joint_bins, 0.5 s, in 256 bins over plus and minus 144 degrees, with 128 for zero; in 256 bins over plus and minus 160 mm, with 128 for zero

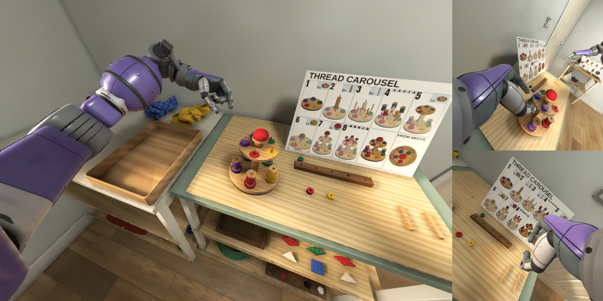R joints 102 72 -43 105 -102 83 -161, 534 -345 231, 0 0 -100, 99 17 0, 12, tips 17 28 106, 18 66 108, 6 43 74, -10 40 66. L joints 103 43 -47 62 122 -85 0, 579 175 224, -49 -65 -58, -80 60 1, 18, tips 15 -24 124, 15 -70 125, 6 -43 74, -10 -40 66. Torso joints 331. Base. Head 20 43. Camera 190 28 436, 69 24 -68, 33 -94 0

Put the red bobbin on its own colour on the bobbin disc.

128 128 128 128 128 128 128 33 128 128 128 128 128 128 128 128 128 128 128 128 133 145 125 149 111 131 124 45 128 128 128 128 128 128 128 128 128 128 128 128 128 128 128 128 128 128
